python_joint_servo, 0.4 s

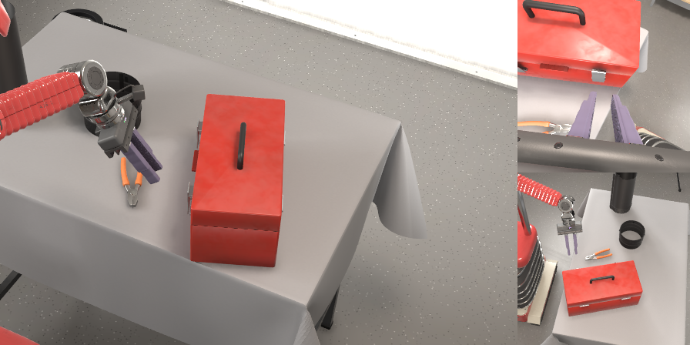R joints -84 7 99 -31 63 75, 203 531 1107, 48 19 -86, 35 -94 -1, 27. Camera 883 -652 2416, -25 68 -69, 91 40 7
arm.servo_j([-1.460, 0.114, 1.726, -0.534, 1.095, 1.307])
arm.gripper.move(0.027)

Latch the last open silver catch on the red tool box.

arm.servo_j([-1.532, 0.025, 1.762, -0.520, 1.178, 1.337])
arm.gripper.move(0.085)
